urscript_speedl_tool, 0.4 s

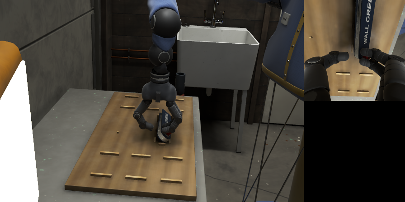R 39 544 1063, 0 100 1, 100 0 -10, 28, tips 0 -25 158, 15 24 161, -15 25 161. Base. Camera 606, 1 38 92, 100 -4 0

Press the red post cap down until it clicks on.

speedl(in_tool([0.000, -0.020, 0.004, 0.00, 0.00, 0.00]), a=5)
rq_move(212)
set_thumb([0.000, 0.000, 0.000])
set_index([0.000, -0.003, -0.002])
set_middle([0.000, -0.003, -0.002])
set_base([0.000, 0.000, 0.000])
